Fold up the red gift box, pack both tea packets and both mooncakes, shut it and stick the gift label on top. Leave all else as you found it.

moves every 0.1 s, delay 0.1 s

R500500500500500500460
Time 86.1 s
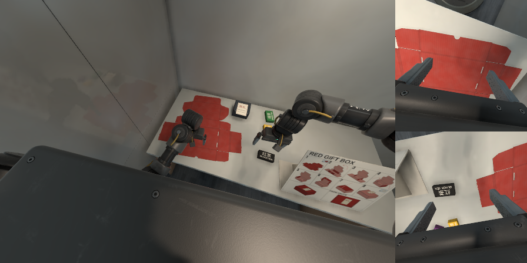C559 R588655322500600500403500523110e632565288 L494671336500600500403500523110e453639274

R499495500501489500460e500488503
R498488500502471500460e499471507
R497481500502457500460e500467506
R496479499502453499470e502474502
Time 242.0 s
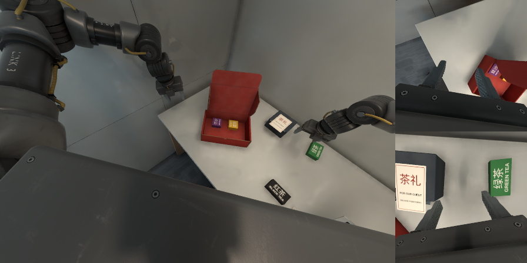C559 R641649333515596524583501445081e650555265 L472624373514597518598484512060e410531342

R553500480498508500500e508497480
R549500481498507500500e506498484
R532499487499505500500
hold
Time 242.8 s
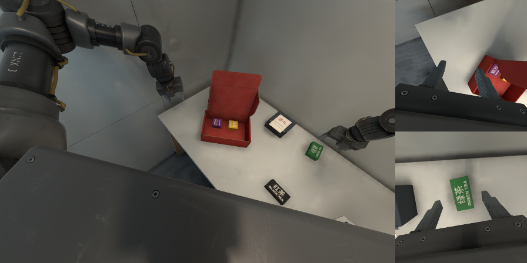C559 R665650324517597519576500435081e654555256 L472625373514597518598484512060e410532342

R500521500
R499541500
R499554500
R499550501
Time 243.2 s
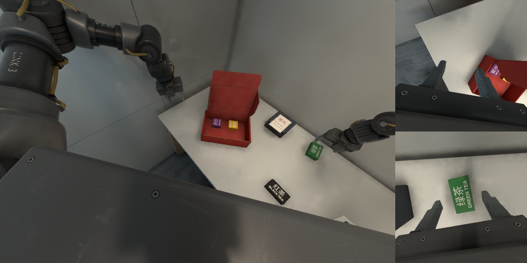C559 R665658324517597519576500435081e653559258 L472625373514597518598484511060e410532343

R499538500
R499521500
R500508499
hold
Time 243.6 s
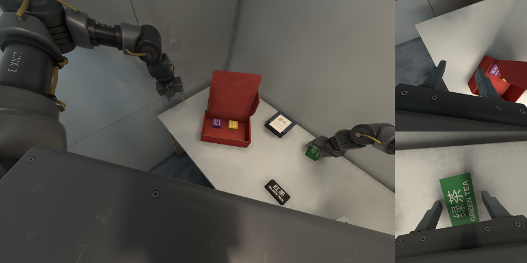C559 R665673324517597519576500435081e649568262 L472625373514597518598484512060e410532342

hold
R500500500500500500497
hold
R500500500500500500497
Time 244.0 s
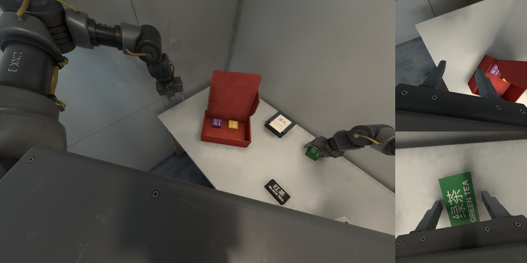C559 R665674324517597519576500435077e650568262 L472625373514597518598484512060e410532342

hold
R500500500500500500497
hold
R500500500500500500497
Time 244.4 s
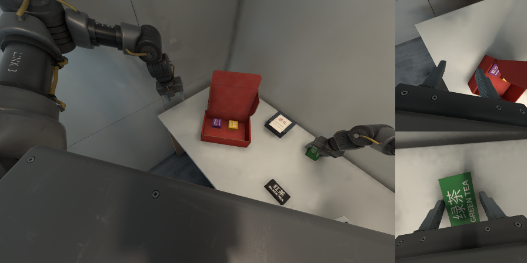C559 R665674324517597519576500435071e650568262 L472625373514597518598484512060e410532342

hold
R500499500500500500497
hold
R500499500500500500497
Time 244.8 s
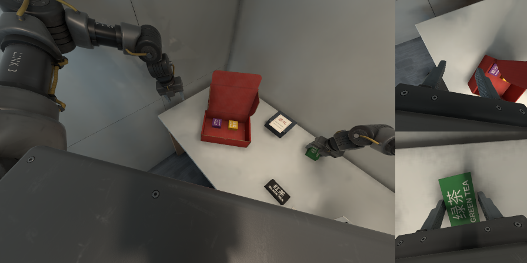C559 R665674324517597519576500435065e649568262 L472625373514597518598484512060e410532342

hold
R500500500500500500497
hold
R499500500500500500497
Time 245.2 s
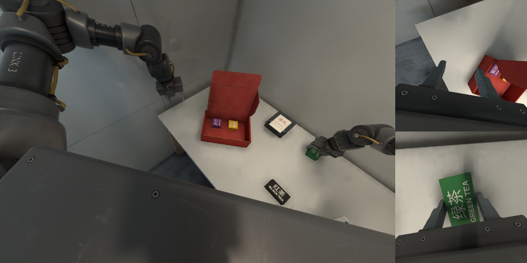C559 R665674324517597519576500435059e649568262 L472625373514597518598484512060e410532342

hold
R500500500500500500497
hold
R500500500500500500497
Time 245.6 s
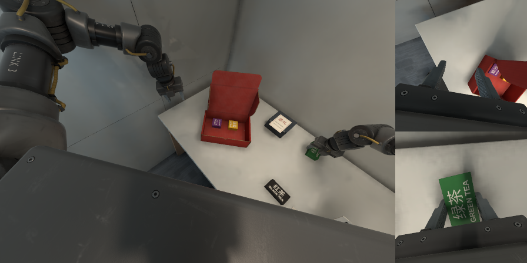C559 R665674324517597519576500435055e649568262 L472625373514597518598484512060e410532342

hold
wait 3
R500477500
R499455500e511472488
R492444502501501500500e511467488
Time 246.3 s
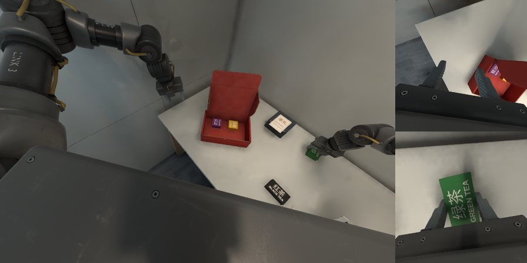C559 R665674324517597519576500435054e650567261 L472625373514597518598484512060e410532342

R482449502500503500500
R467463507500508500500
R454479510499512500500
R446492512499514500500
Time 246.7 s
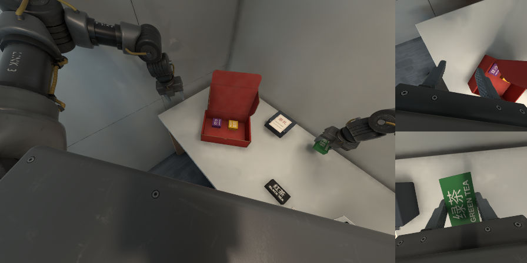C559 R660653325517597519574500432054e653556259 L472624373514597518598484512060e410532343

R445497512500515500500
R444500511500515500500e480502538
R444500510500515500500
R444499510500515500500e472499543
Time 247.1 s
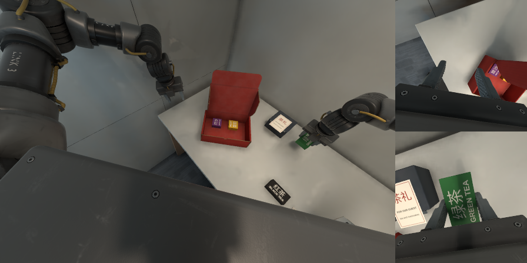C559 R636649329521597515557500418054e647556271 L472625373513597518598484512060e410532342

R443500511500515501500e466493546
R444500511500515501500e461483548
R444500510499516500500e456482548
R444499510499516500500e452485545
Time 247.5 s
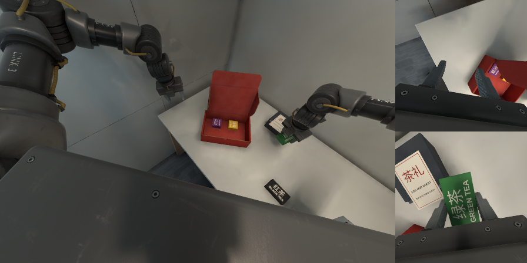C559 R614650333523597510539501408054e634554289 L472625373514597518598484512060e410532342

R445498511500515500500e451493539
R443499511500515500500e448494536
R444500511500515500500e448498531
R444500512500516500500e445497528
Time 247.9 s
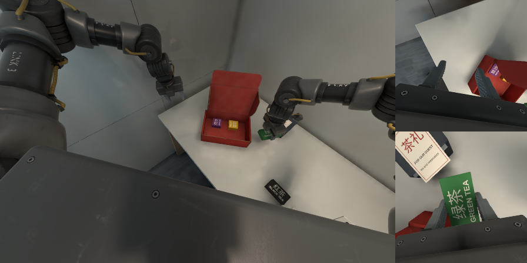C559 R591649337526597505518500402054e614550305 L472625373514597518598484512060e410532342

R444500512500516500500e443497525
R445501512500515500500e444501520
R446505511500514501500e444502517
R453519509500511501500e449513511
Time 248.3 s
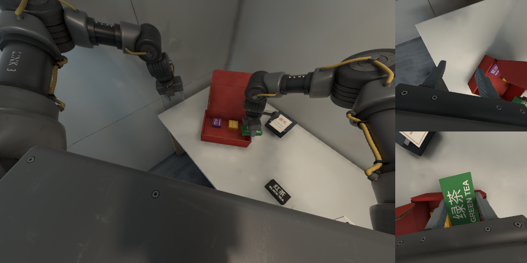C559 R572649342526596500499500400054e592549315 L472624373514597518598484512060e410531342

R465533508500508500500
R480546504
R492550502
R500540500
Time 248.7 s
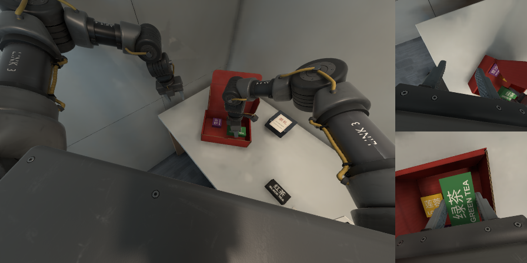C559 R554661345526597495484499401054e573558318 L472624373514597518598484512060e410531342

R502524500501500500513
R501509500
hold
hold
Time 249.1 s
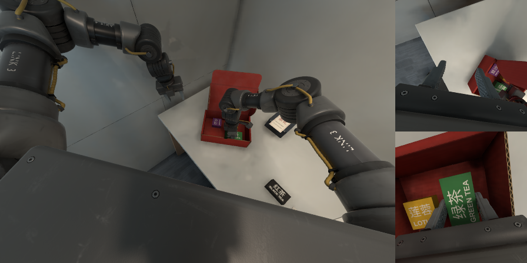C559 R553673345526597495484500401062e570567316 L472624373514597518598484512060e410531342

hold
hold
hold
R500476499
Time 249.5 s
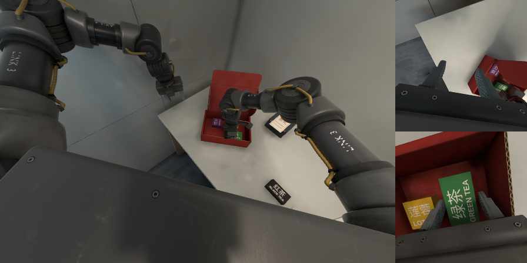C559 R553673345526597496484500401067e570567316 L472624373514597518598484512060e410531342

R501453498500499500513
R505441493499495501500
R510448483496489501500e525450500 Le499500500
R518458469491476503500e531452496
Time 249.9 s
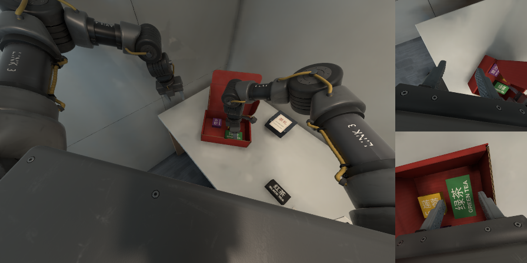C559 R554658344526597496487500401074e576556318 L472624373514597518598484512060e410531342

R524471456487464504500e537462492
R528481449485457505500e540472489
R530486447485454505500e543481486
R531488447485454506500
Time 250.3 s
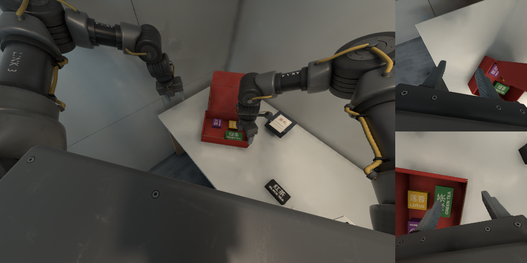C559 R563645329523597493530486406080e590541315 L472625373514597518598484512060e410532342

R530491446486455507500
R529494448486456507500
R530500447486455508500
R530505448487456508500
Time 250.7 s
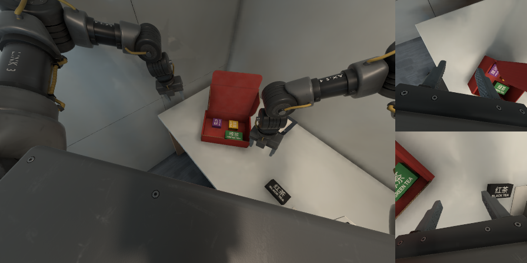C559 R573641311521597489576477439080e607535308 L472624373514597518598484512060e410531342

R529509448488456509500
R529512447488455509500
R529513448488455510500
R529513449488456510500
